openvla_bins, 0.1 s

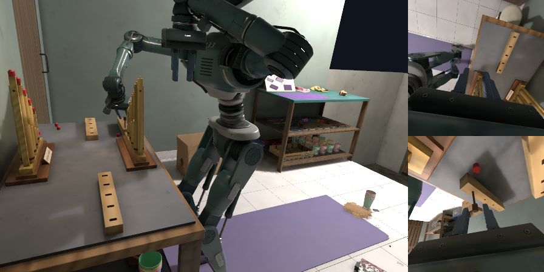R -377 -93 1250, 0 57 82, -99 -10 7, 31. L -60 -163 723, -7 94 34, -90 8 -42, 31. Base. Camera 456, 8 -94 -33

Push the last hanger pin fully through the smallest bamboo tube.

128 128 128 128 128 128 1 128 128 128 128 128 128 73 128 128 128
